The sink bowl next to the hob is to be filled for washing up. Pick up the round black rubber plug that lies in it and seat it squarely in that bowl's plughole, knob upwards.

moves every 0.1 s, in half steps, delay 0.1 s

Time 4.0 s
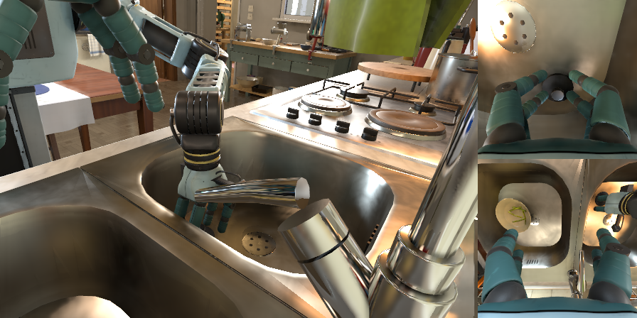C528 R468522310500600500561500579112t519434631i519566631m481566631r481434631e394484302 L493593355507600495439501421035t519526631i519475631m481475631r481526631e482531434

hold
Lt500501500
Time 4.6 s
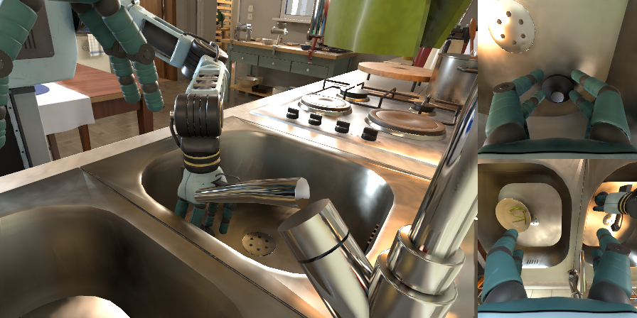C528 R468522310500600500561500579112t519434631i519566631m481566631r481434631e394484302 L493594355507600495439500421035t519526631i519474631m481474631r481526631e482532434

Lt500488500i500512500m500512500r500487500
Lt500497499i500505499m500505499r500495499
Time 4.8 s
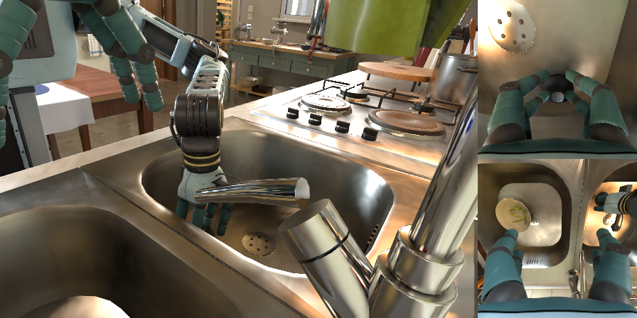C528 R468522310500600500561500579112t519434631i519566631m481566631r481434631e394484302 L493594356507600495439500420017t519516631i519483631m481482631r481518632e482532434

L498502499t500495498i500508497m500509497r500490497
Lt500493497i500512495m500515494r500485494
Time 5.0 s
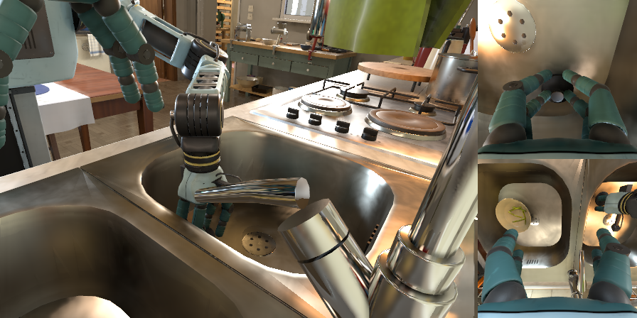C528 R468522310500600500561500579112t519434631i519566631m481566631r481434631e394484302 L493594356507600495440500420014t519515631i519485631m481483631r481518632e482532434

Lt500492496i500513494m500516493r500483492
L497500501i500509496r500484493
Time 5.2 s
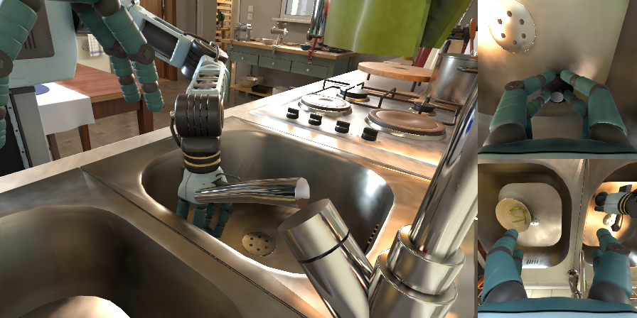C528 R469522310500600500561500579112t519434631i519566631m481566631r481434631e394484302 L493594355507600495440500420000t519509628i519494627m481484631r481516631e482532434

L500492500t500498499i500504498
L506482500t500501501i500499501m500512496r500489496
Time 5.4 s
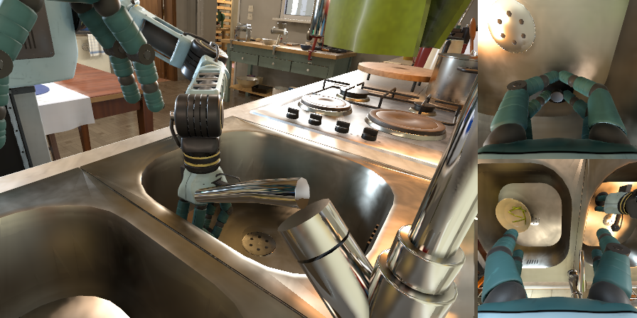C528 R469522310500600500561500579112t519434631i519566631m481566631r481434631e394484302 L493593355507600495440500420000t519508627i519495626m481484631r481516631e482532434

L517472500t500506503i500492504m500504499r500496499
L532466500i500492503
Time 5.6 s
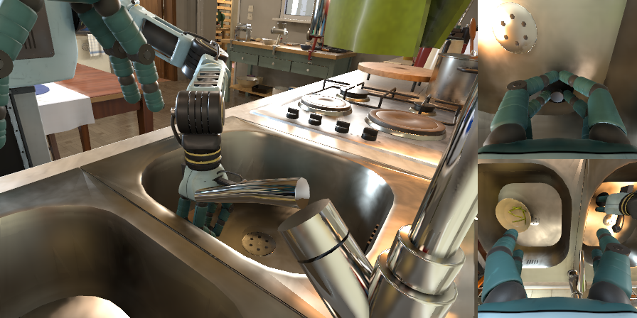C528 R469522310500600500561500579112t519434631i519566631m481566631r481434631e394484302 L494592355507600495440500420000t519509628i519495627m481483631r481516631e482531434

L556470498t500501500i500499500m500510496r500490496
L579480496t500494497i500508496m500516493r500484493
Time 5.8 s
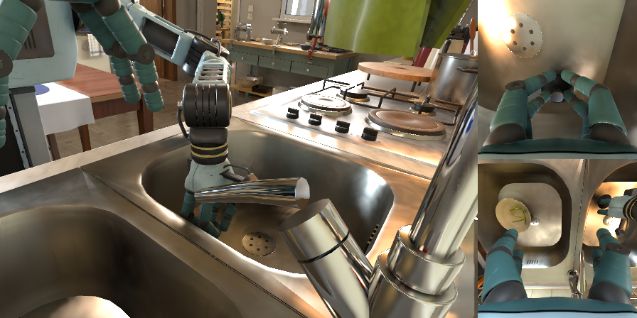C528 R468522310500600500561500579112t519434631i519566631m481566631r481434631e394484302 L499588355507600495440500420008t519513630i519489629m481483631r481517631e483529434

L592492495t500493497
L595500494
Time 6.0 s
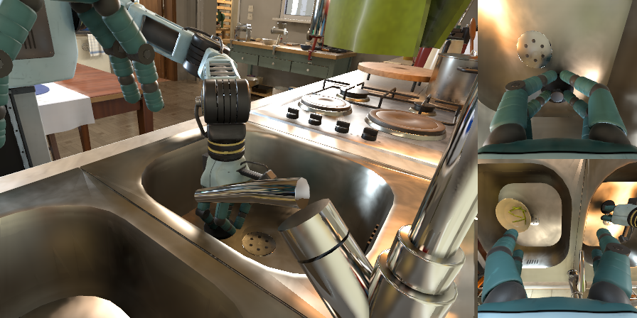C528 R469522310500600500561500579112t519434631i519566631m481566631r481434631e394484302 L507587355507600495440500420000t519509628i519495627m481484631r481516631e483527431

L583508496t500498500m500515494
L565514498t500504502i500494502m500506498r500493498
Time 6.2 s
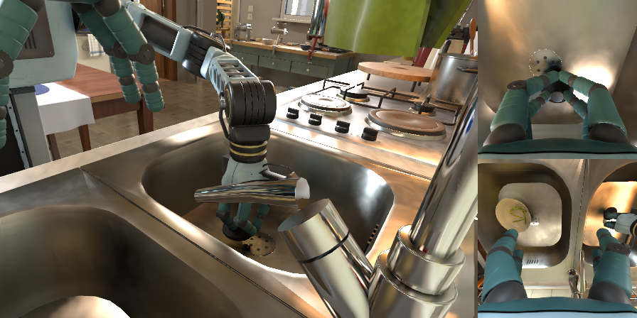C528 R469522310500600500561500579112t519434631i519566631m481566631r481434631e394484302 L515588354506600495440500420000t519508628i519495626m481484631r481516631e483526428

L546514498t500506502i500492503m500503499r500496499
L528514500
